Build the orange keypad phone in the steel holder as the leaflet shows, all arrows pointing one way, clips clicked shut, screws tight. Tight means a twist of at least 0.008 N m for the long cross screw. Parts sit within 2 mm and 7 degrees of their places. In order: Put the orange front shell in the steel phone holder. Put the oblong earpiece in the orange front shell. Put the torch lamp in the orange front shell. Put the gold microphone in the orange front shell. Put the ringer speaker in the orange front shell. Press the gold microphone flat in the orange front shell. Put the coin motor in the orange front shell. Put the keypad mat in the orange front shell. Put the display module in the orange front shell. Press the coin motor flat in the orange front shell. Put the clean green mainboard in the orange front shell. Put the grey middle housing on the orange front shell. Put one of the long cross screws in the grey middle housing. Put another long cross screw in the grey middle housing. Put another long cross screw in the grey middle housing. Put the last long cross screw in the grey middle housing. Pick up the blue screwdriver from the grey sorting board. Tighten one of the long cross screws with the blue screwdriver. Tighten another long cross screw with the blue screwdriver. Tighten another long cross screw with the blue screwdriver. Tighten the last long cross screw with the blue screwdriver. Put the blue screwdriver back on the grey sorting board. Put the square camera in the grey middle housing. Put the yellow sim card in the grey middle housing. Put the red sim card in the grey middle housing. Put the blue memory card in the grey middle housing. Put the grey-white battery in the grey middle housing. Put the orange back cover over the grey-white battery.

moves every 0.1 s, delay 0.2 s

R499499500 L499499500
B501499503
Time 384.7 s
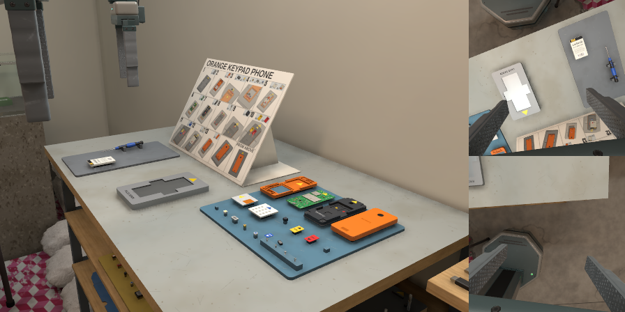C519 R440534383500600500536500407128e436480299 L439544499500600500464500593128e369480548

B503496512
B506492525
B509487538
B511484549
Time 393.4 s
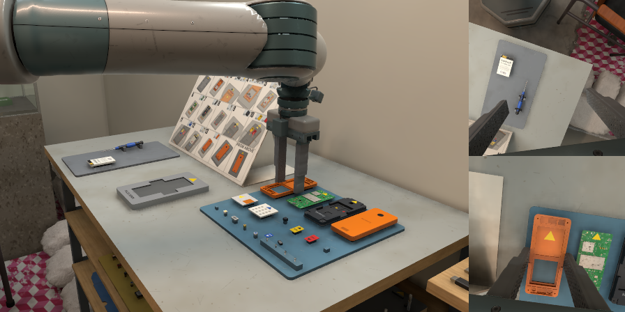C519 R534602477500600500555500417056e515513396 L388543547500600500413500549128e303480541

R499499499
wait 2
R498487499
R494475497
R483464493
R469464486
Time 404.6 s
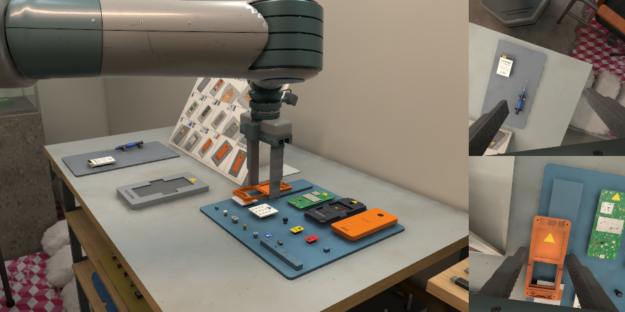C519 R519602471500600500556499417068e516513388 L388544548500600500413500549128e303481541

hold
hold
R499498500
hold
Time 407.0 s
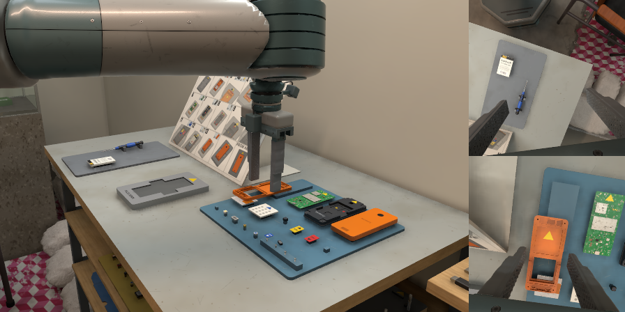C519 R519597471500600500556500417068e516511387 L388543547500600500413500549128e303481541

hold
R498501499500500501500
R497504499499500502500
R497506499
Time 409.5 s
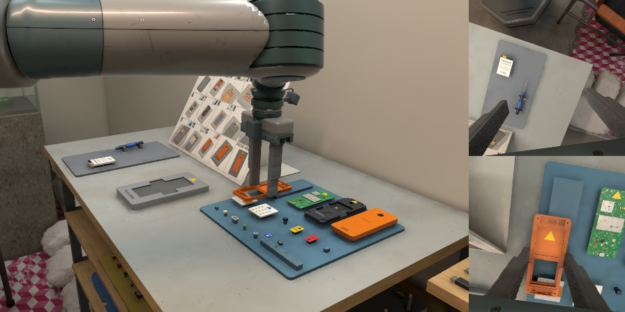C519 R518601471498600499556500417056e516512388 L388543547500600500413500549128e303481541

R493479500
R480471502
R467472503
R453479504500501499500
R444487505
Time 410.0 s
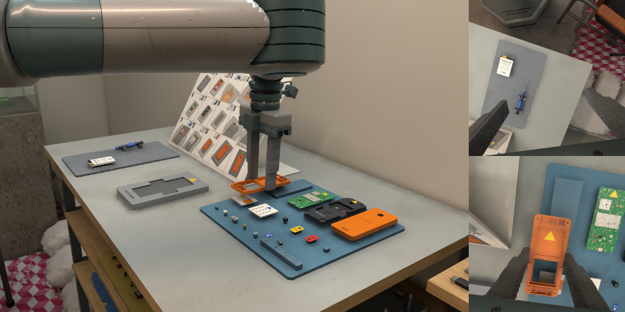C519 R514595471498600499556500417056e516509388 L388544547500600500413500549128e303481541

R438494505
R437497506
R436499505500500500500e497497525
R436499505e496497529
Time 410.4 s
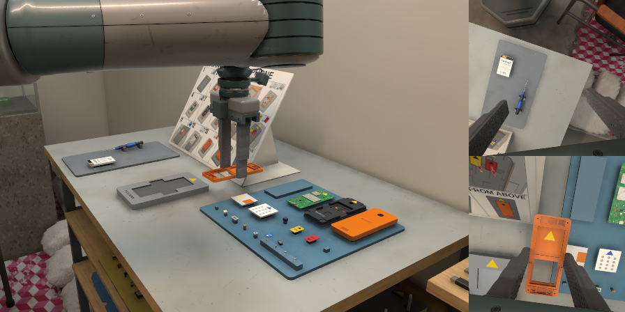C519 R495590473499600499555500417056e516508393 L388543547500600500413500549128e303481541

R437500505501500500500e494498533
R439503505e493503535
R447510504e492506534
R458516504
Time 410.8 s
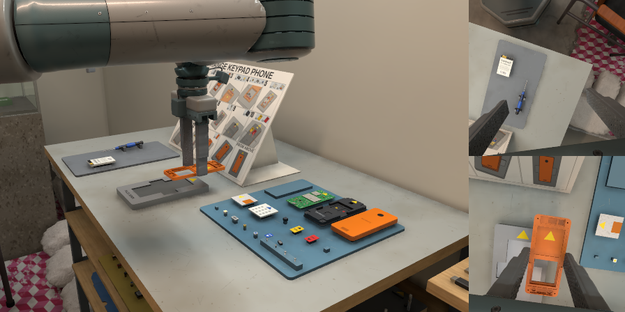C519 R474591475500600500555500417056e514507403 L388543547500600500413500549128e303480541

R474520502500500500500
R487520500
R496514499
hold
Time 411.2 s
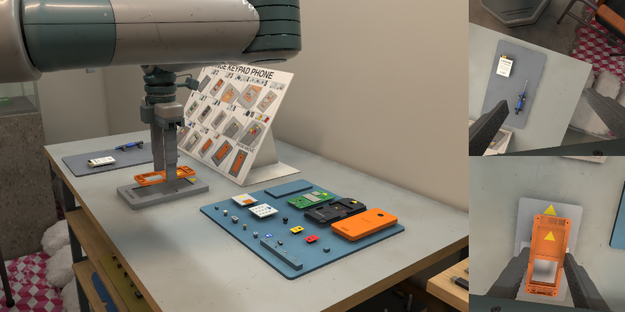C519 R460596476500600500555500417056e512511412 L387544548500600500413500549128e303480541

hold
hold
R499501500
R499504500
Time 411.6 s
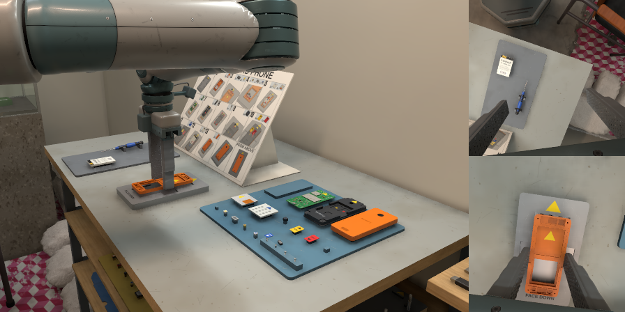C519 R460599476500600500555500417056e512512412 L388543547500600500413500549128e303480541

R499505500
R499504500
R499503499
R499502499
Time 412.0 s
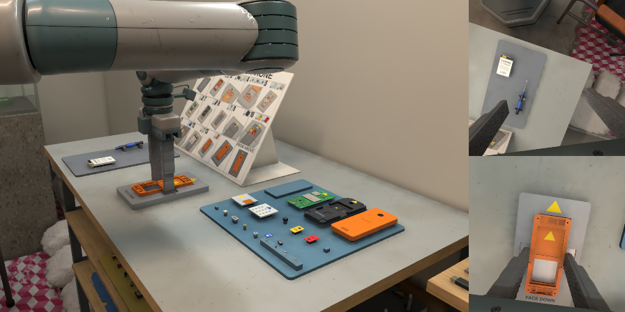C519 R460601476500600500555500417056e512513412 L387544547500600500413500549128e303480541

hold
hold
R500500499
R501500499
hold
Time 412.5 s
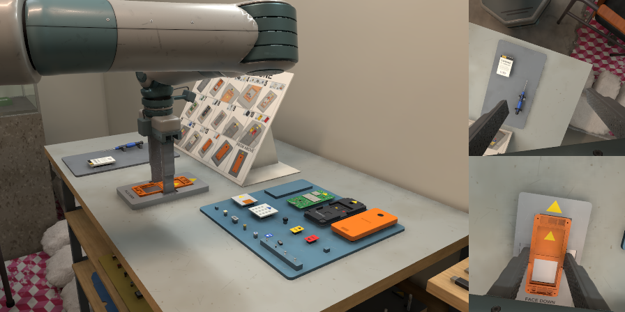C519 R460602476500600500555500417056e512513412 L387544547500600500413500549128e303480541

R500499500
R499499500
hold
R498500500
hold
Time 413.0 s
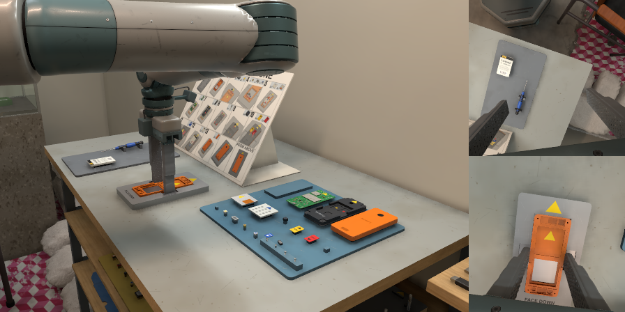C519 R460602476500600500555500417056e512513412 L387544547500600500413500549128e303480541

R498500499
R499499498
hold
R500499498
hold
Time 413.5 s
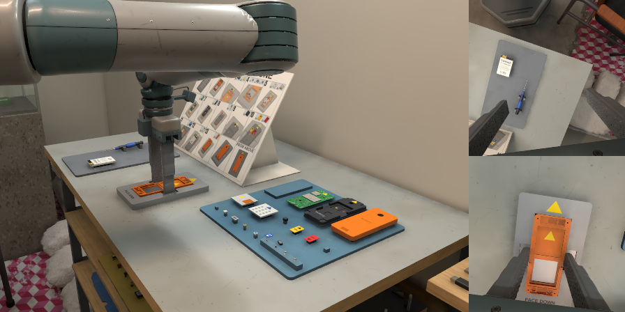C519 R460602476500600500555500417056e512513412 L388544547500600500413500549128e303480541

R501499500
hold
R500500501
hold
R498500501
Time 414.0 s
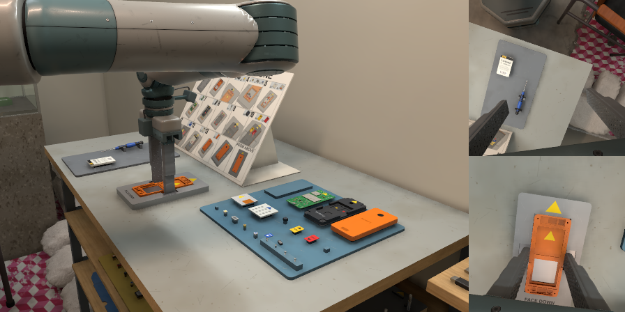C519 R460602476500600500555500417056e512513412 L387544547500600500413500549128e303480541

hold
hold
hold
hold
